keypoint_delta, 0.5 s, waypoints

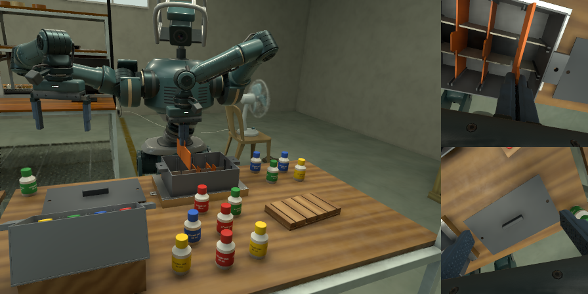R -407 218 758, -1 100 0, -100 -1 -9, 110. L -109 308 953, 0 100 0, -93 0 -37, 2. Base. Camera 492, 2 32 95, 100 -6 0

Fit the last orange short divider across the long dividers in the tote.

R500500500 L501546499504500502495500499 B500500500
